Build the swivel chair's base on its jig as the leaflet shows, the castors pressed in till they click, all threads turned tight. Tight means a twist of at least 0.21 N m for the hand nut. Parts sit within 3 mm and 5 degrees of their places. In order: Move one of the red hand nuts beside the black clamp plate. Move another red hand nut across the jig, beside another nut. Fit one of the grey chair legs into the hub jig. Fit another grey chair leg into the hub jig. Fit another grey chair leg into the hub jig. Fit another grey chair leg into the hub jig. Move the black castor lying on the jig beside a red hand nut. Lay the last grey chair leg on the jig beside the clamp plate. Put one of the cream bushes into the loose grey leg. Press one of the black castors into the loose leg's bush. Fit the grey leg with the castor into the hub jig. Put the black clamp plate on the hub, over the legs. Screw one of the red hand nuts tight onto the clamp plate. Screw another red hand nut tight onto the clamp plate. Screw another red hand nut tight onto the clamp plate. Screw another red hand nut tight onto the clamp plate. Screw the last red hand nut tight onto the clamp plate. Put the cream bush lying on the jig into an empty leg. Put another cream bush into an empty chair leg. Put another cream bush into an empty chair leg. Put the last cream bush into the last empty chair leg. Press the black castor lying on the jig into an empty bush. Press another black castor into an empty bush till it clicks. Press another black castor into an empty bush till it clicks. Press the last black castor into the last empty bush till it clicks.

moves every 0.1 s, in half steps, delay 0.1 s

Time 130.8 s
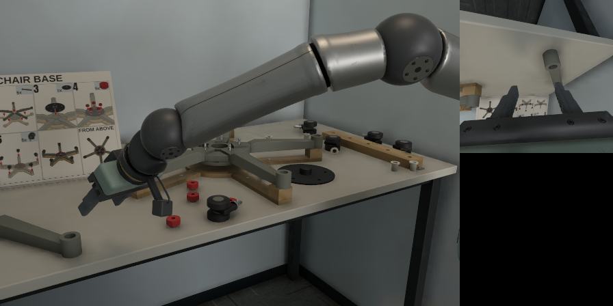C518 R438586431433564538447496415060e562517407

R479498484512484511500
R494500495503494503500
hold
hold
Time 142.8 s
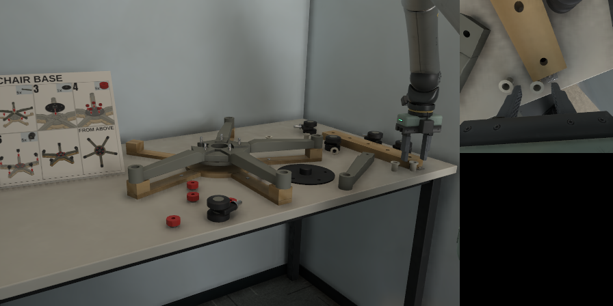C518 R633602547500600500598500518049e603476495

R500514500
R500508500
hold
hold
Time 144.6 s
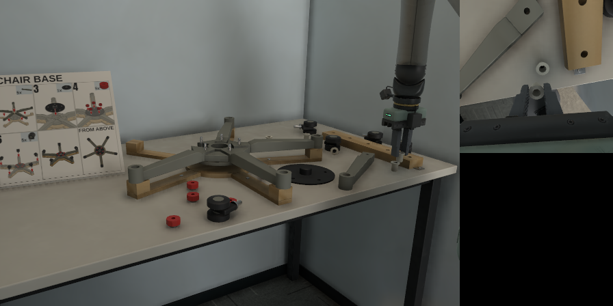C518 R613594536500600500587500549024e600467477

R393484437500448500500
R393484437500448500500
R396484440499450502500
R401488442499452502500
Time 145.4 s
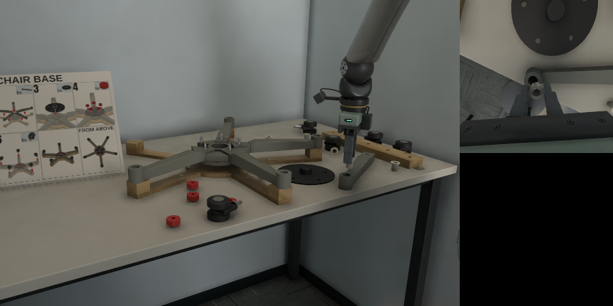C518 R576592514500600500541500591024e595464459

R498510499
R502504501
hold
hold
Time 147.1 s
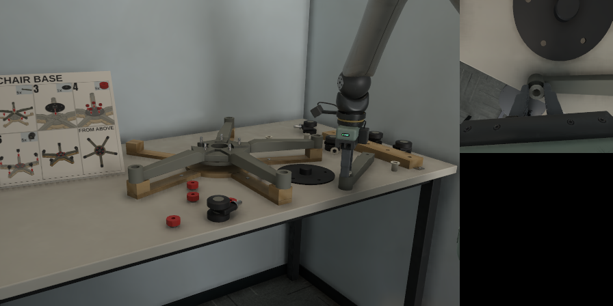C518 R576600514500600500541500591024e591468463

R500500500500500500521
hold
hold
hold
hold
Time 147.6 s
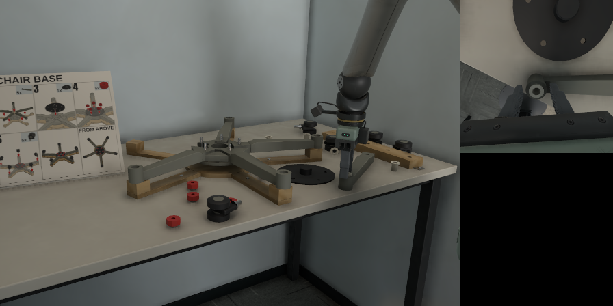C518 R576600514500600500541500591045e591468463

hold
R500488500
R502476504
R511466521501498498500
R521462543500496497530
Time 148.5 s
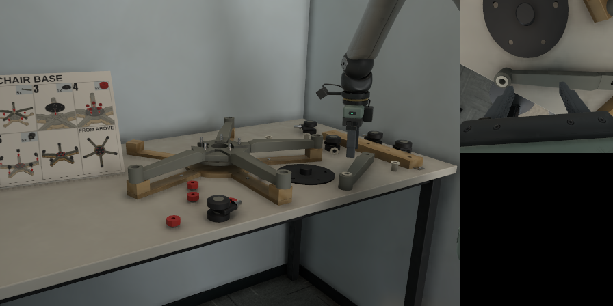C518 R586589535505600499534499594075e594468471

R558484615498488493500
R557484614500488494500
R557484614500490494500
R555484616498490493500
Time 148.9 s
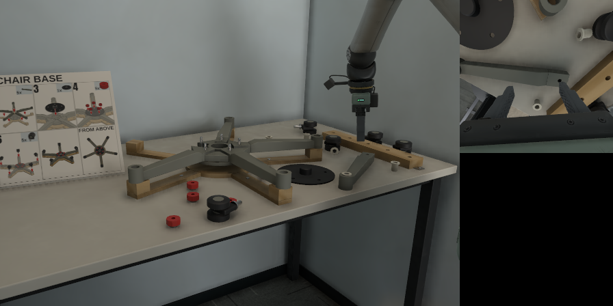C518 R599585561510600499526499597075e595476487

R555486616499488492500
R557484614501488493500
R557484614500490494500
R555484613498490493500
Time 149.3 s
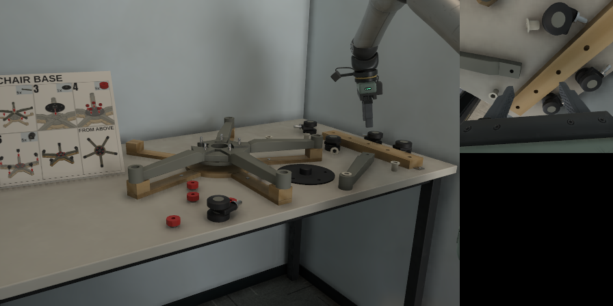C518 R612581587515599498518499598075e600487505

R554486609498488493500
R550486600500490494500
R537490576500494497500
R523494550500494497500
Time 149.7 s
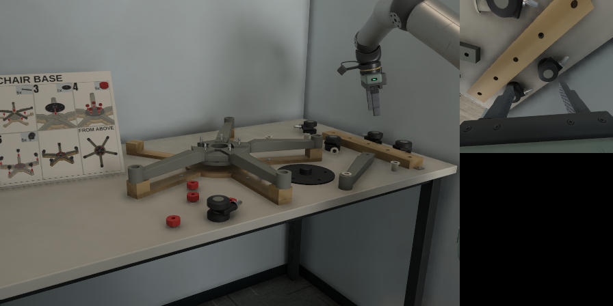C518 R623579608520598498511500599075e609502521

R510496525
hold
hold
hold
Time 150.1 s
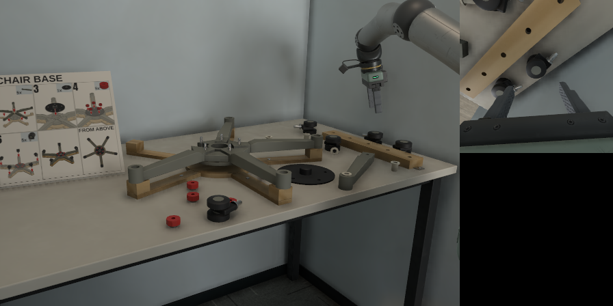C518 R624578611521598498509500600075e611505523

R502512501500492500500
R503526500500480500500
R506546500500468500500
R507560498500458500500
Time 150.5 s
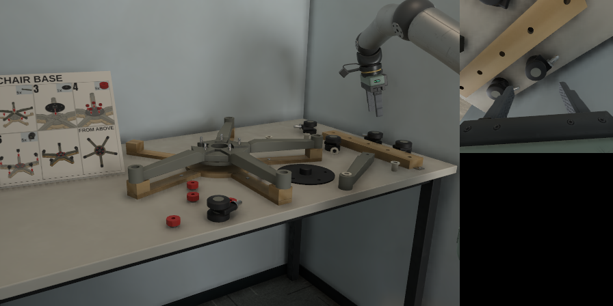C518 R625584611521598501495500600075e611505523

R507564498500462500500
R506556500500472500500
R504546501500484500500
R504536501
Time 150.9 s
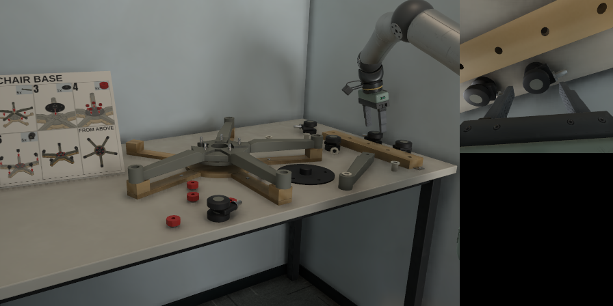C518 R626596611520598505473501596075e610507523

R502524501
R500514500502500501460
R500506500502500501460
R500502500500500500460
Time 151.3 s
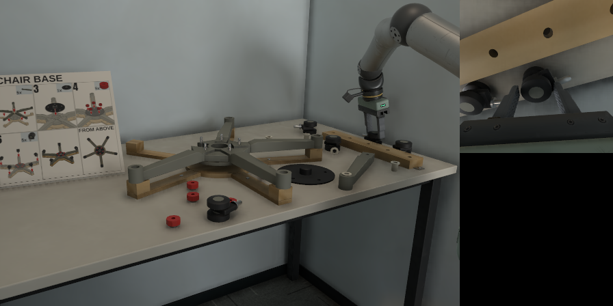C518 R626600611520598506472500596049e610508524

R500500500500500500490
R500500500500500500490
R500500500500500500490
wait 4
R500490500
R500478500
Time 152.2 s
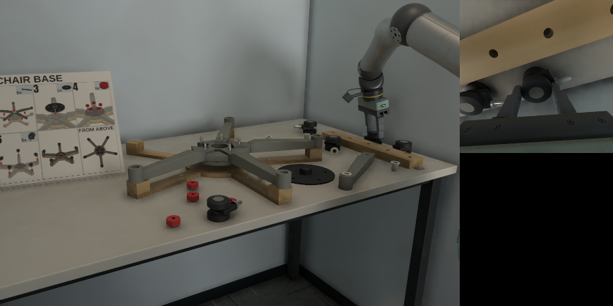C518 R626600611520598506472500596049e610508524

R500462500
R498450496
R485452481500496500500
R469464465500492500500
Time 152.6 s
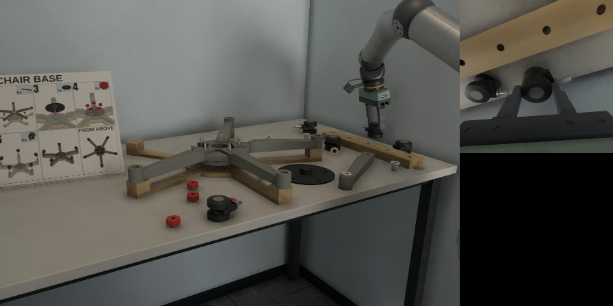C518 R625590609519598506471500596049e610501521

R450482442500486500500
R436496425498482499500
R427504414498480499500
R425510413500478500500
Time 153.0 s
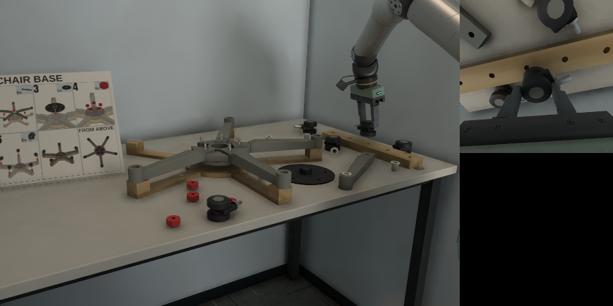C518 R611588594519598509459500591049e602490508

R424510411500478500500
R425510413500480500500
R434512421497482500500
R448516435497484500500
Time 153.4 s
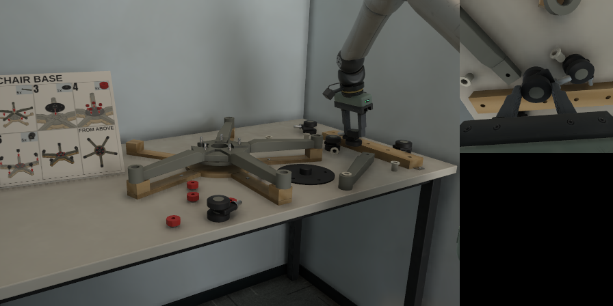C518 R596591575517598512445500583049e595482495

R463522457500490500500
R480528477500494500500
R491530492
R498528499
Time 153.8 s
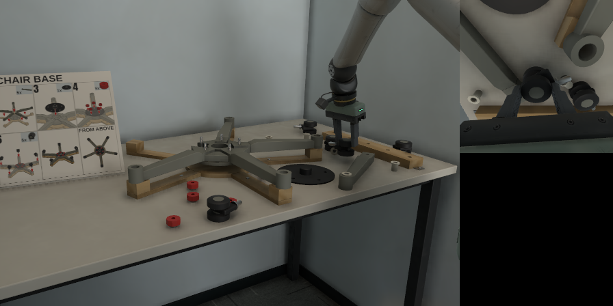C518 R590597568517598512440500580049e592482492

R500520500
R500512500
R500506500
hold
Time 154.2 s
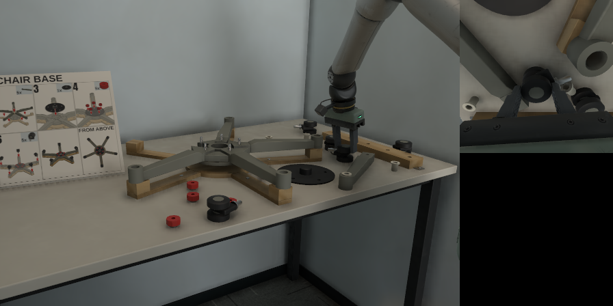C518 R590600568516598512440500580049e591484493

hold
hold
R500500500500500500521
hold
hold
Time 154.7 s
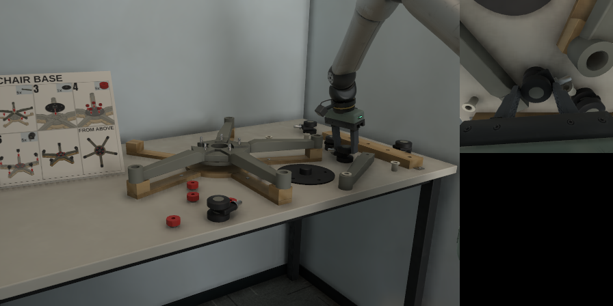C518 R590600568516598512440500580070e591484493

hold
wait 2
R500488500
R500476500502504501506
R500466500503514508500
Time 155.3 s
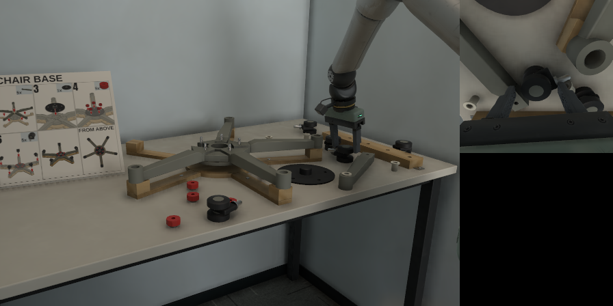C518 R590598568516598512441499581076e592482492

R501462498505528518500
R504466498508550531500
R505476497507566543500
R505482497505574549500
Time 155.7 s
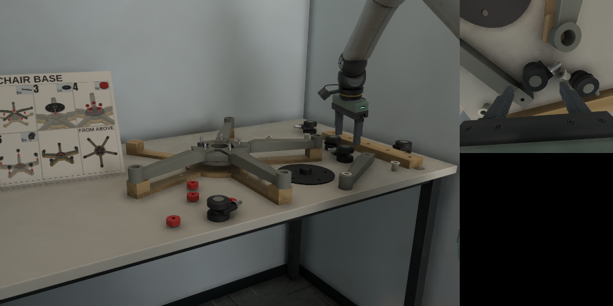C518 R591591568498599515475485596076e600474490

R505482497498576551500
R504482498492572552500
R506482500490566547500
R504486498490550536500
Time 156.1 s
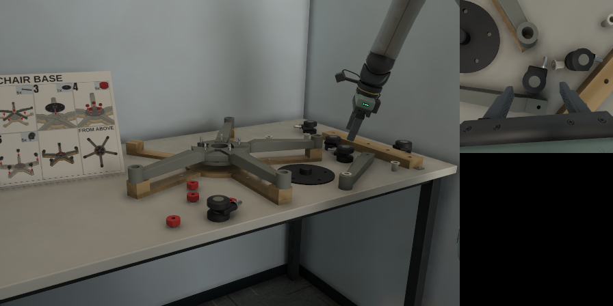C518 R592587567471594519535491593076e615468492

R501490498492532525500
R500496500497516513500
R500500500499504504500
R500500500
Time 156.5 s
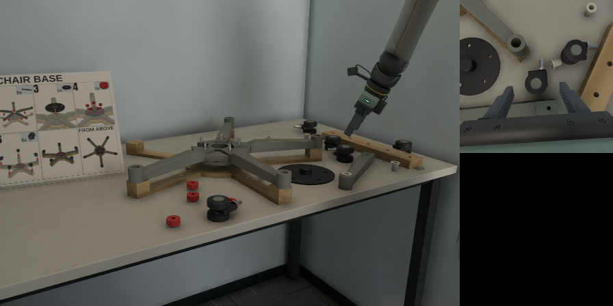C518 R592585567463590521549500587076e619467493

hold
R498502499
R497512500
R496526502
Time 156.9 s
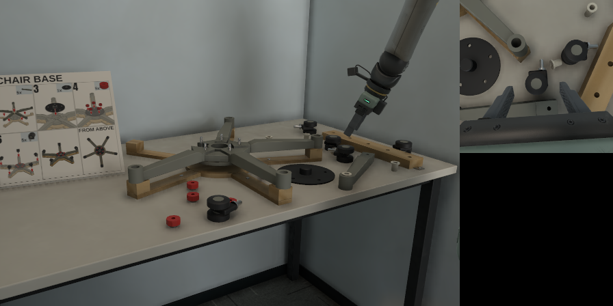C518 R592586567463591521549500587076e618467493

R490546505
R488560508
R489562506
R490554505
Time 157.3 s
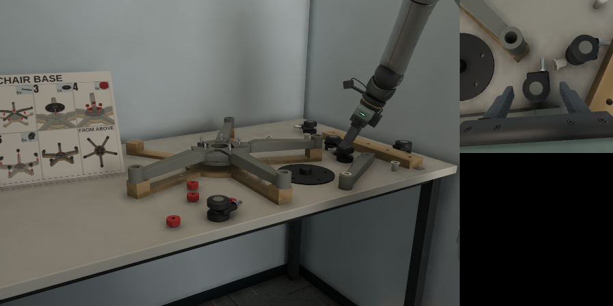C518 R590597568463591521549500587076e617472499

R492542503
R496534502
R499522502
R499514502
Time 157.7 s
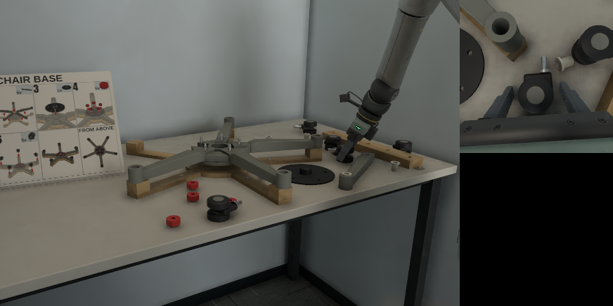C518 R588606569463591521549500587076e616478506

R499506502
hold
hold
R500500500500500500460
R500500500500500500460
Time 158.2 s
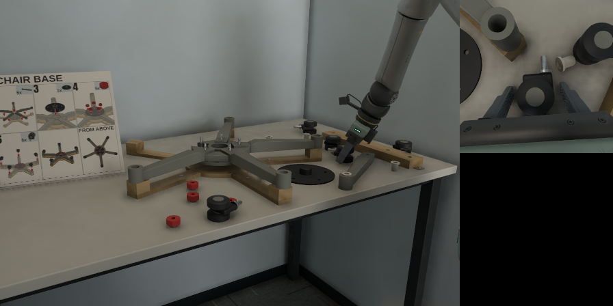C518 R588607569463591521549500587076e616479507

R500500500500500500460
R500500500500500500460
R500500500500500500490
R500500500500500500490
R500500500500500500490
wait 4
R500490500
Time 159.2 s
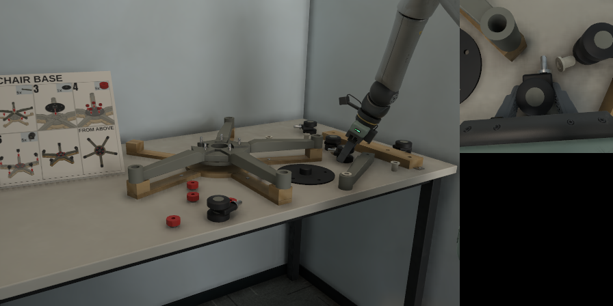C518 R588607569463591521549500587051e616479507

R500478497498500499500
R498468490497500495500
R496464480492500488500
R493470462486500477500
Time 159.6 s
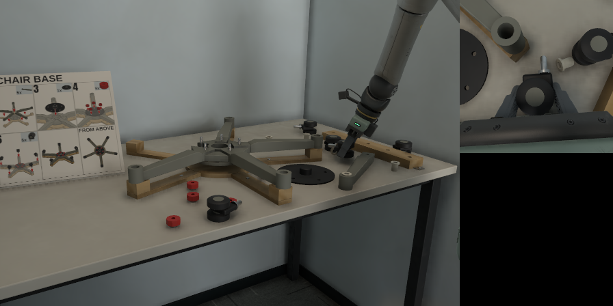C518 R588601567467593518549500587051e612475501

R489476445481500464500
R488478428474500453500
R489478416468500445500
R487474403465498437500
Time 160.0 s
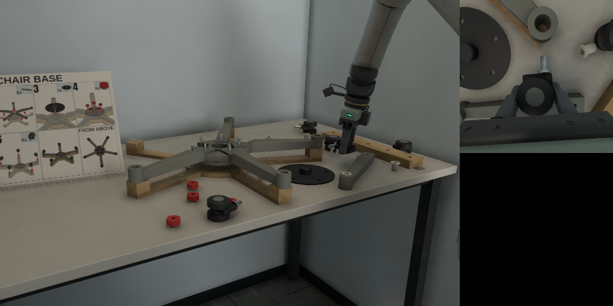C518 R586596552498600500549501587051e592477485

R485468393461498429500
R483462386460500425500
R481460385458500423500
R482460388457500425500
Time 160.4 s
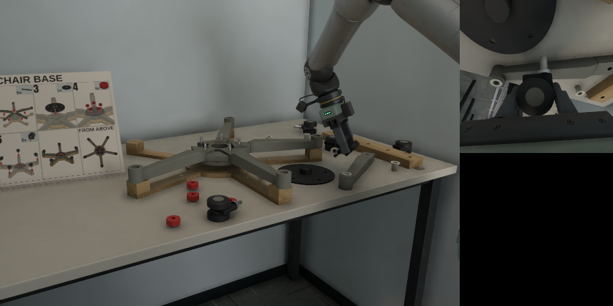C518 R582587528550582472549500587051e573489471

R481462395460500430500
R482478418468500445500
R485498441476500460500
R492510469486502477500
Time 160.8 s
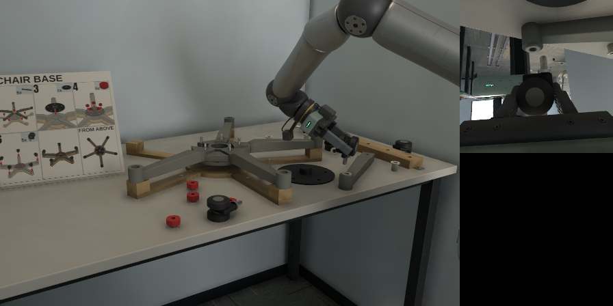C518 R578582510578546457548500588051e563503467

R498516487
hold
R500504500
hold
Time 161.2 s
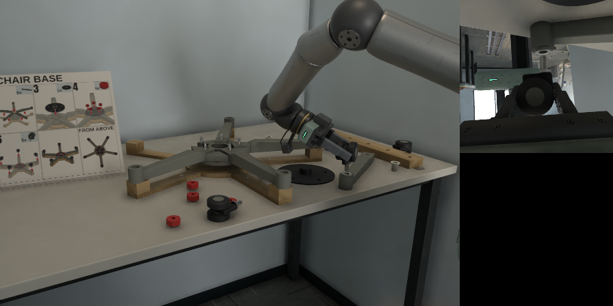C518 R578585508579543455549500587051e562506468

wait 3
R503502500
R503506500
R500510500
R500512500
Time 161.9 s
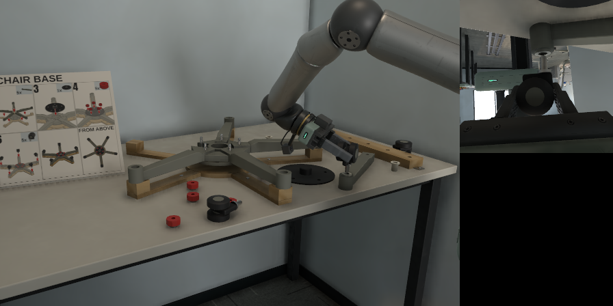C518 R578586508579542455549500587051e561507468

R500516500
R500520500
R500522500
R500522500
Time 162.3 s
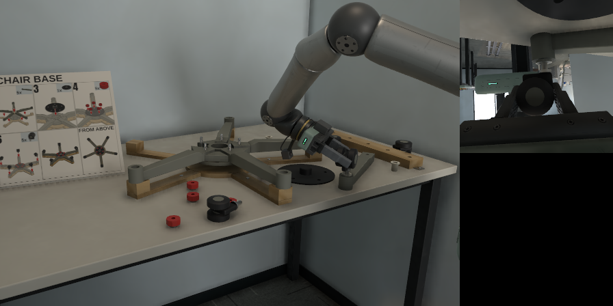C518 R578590508579542455549500587051e560510468

R500522500
R500520500
R500522500
R500524500
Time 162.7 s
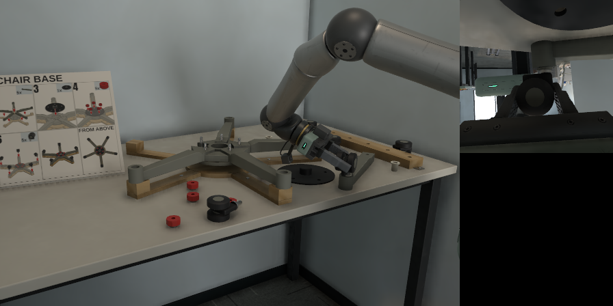C518 R578592508579542455549500587051e560512469

hold
hold
R501506498
R503498500499500502500
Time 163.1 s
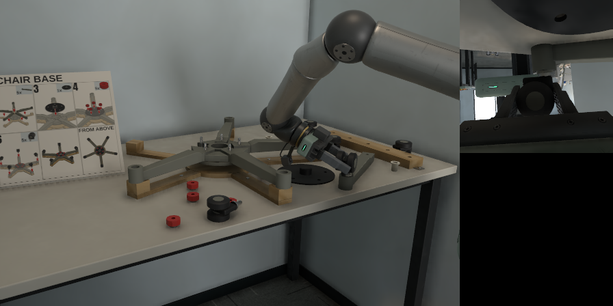C518 R578593508579542455549500587052e560512469

R502492501497500503500
R502488501
R502492501497500503500
R500496500
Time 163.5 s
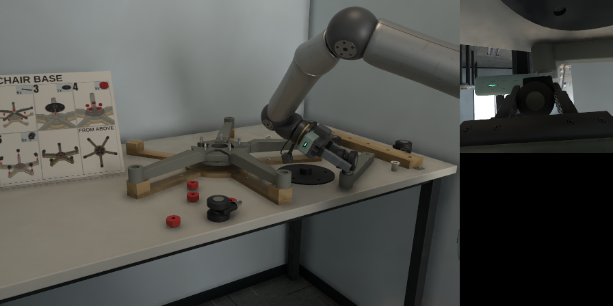C518 R578591508578542455549502587051e560511469

hold
hold
R500502500501500498500
R498506499
R498508499503500497500
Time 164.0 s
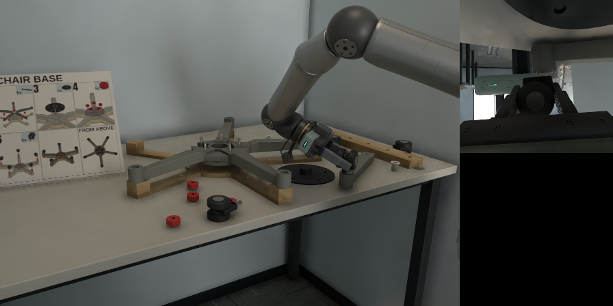C518 R578591508579542455549502587051e560511469

R498506499503500497520
hold
R500502500
R500502500
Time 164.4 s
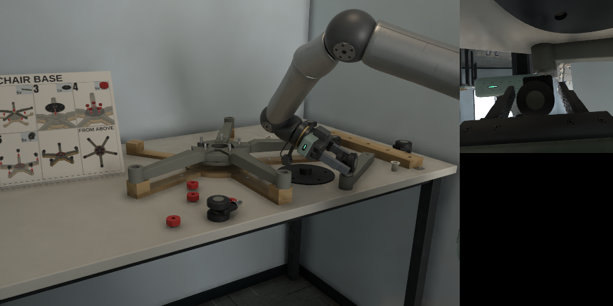C518 R578592508579542455549500587071e560512469

hold
hold
R500488500
R500474500
